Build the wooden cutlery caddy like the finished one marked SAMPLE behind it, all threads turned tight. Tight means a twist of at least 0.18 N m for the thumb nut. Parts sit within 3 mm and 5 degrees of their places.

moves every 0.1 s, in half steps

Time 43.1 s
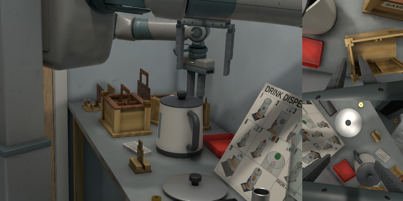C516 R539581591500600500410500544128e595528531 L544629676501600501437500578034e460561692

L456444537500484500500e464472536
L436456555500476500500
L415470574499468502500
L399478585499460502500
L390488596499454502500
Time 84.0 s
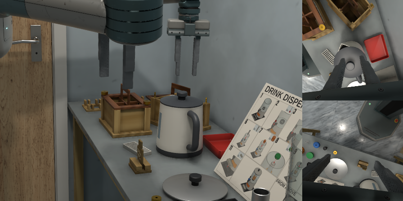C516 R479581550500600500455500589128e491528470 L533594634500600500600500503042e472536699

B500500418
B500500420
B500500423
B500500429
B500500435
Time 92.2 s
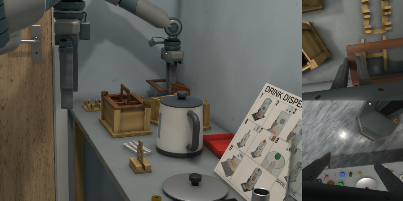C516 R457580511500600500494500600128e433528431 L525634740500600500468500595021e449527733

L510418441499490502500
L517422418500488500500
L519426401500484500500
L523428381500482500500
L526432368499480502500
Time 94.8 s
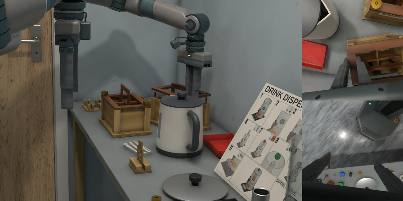C516 R458581511500600500494500600128e433528431 L541624673499600500438500579021e471538718

hold
L498502499500498497500
L498504499
L498506499
L498506499
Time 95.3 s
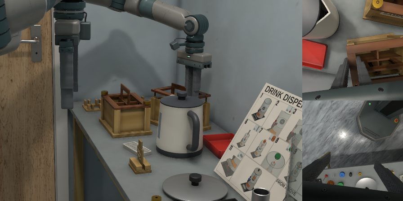C516 R458581511500600500494500600128e433528431 L541625673500600500437501578021e471539718

L497508498
L497510498
L497512498
L497512500
L497512500
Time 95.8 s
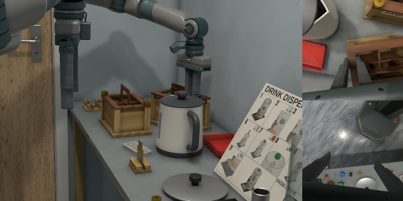C516 R458581511500600500494500600128e433528431 L541628673501600499437501578021e471540718

L497512500
L498512499
L498512499
L498508499
L497504498
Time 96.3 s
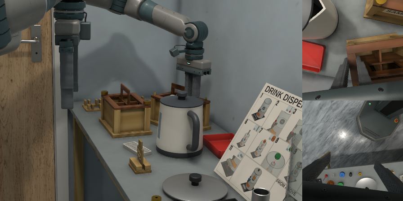C516 R458581511500600500494500600128e433528431 L541631673500600499437501578021e471541718

hold
hold
hold
L498498499500498500523
hold
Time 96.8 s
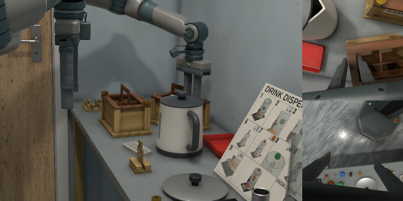C516 R458581511500600500494500600128e433528431 L541632673500600500437500578043e471541717

hold
L498496499
L498494499
L498480499
L498460499
L498428499
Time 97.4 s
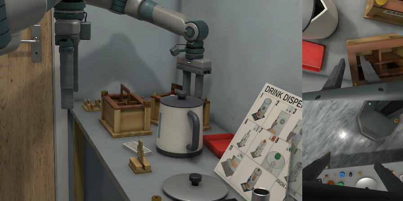C516 R458581511500600500494500600128e433528431 L541630673500600500437500578044e471540718

L496402499
L498376499e497458510
L497362498e497452510
L497364493
L493380485500500500500
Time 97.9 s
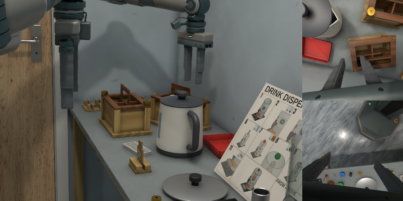C516 R457580511500600500494500600128e433528431 L541605673501600500437501578044e470532720

L488408462
L482432436500498500500
L474460403500496500500
L467482378500494500500
L463502363500492500500
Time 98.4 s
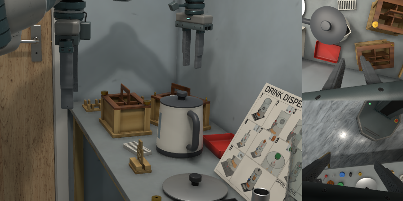C516 R458580511500600500494500600128e433528431 L537591658501600500435501576044e475530717

L460512356499492502500
L462518354499492502500e568524428
L460520353499492502500e570526420
L460520353500490500500
L460520353500490500500
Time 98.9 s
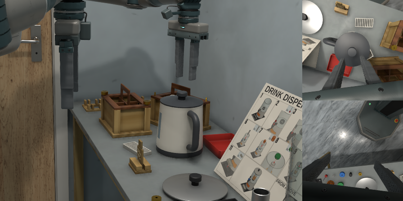C516 R458580511500600500494500600128e433528431 L530595627500600500431500572044e489536702

L460522353500490500500
L463520353499492502500
L462520354499492502500
L462520354500492500500e554528376
L462520354498490499500
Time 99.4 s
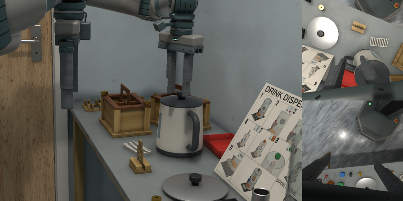C516 R458581511500600500494500600128e433528431 L522600596500600500426499567044e502543678

L462520354498490499500
L462520354498490499500
L460520356500492500500
L462520354500492500500
L460522356498492499500e510520359
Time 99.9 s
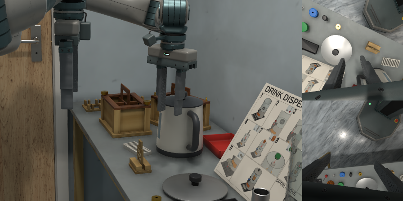C516 R457581510500600500494500600128e433528431 L515605565500600501422499562044e509549649

L461530362498492499500e501520365
L466540372498492499500
L471552396
L477566419498496499500
L484586450
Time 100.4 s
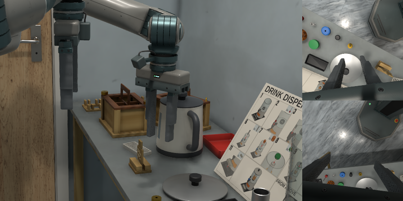C516 R457581510500600500494500600128e433528431 L508614539500600501419499558044e508555624

L491606474
L497622493e475560494
L498624499e474558499
L500606503e477548501
L498580503e481538499
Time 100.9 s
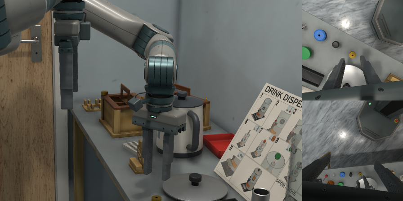C516 R457581510500600500494500600128e433528431 L507638536500600501418499558044e502566620

L499546502
L498522503
L499506502
hold
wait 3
L499498504
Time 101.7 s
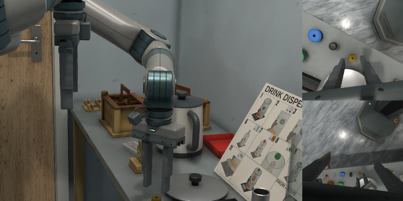C516 R457581510500600500494500600128e433528431 L507645536500600500418500558044e501569620

L501500506
hold
hold
L498498503
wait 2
L499516502
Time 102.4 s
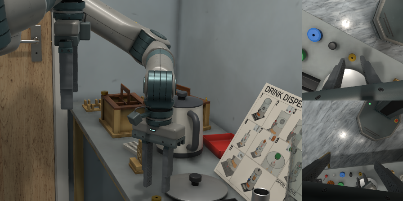C516 R457581510500600500494500600128e433528431 L507645536500600500418500558044e501569621

L500534503
L499548502
L500544503
L499530502
hold
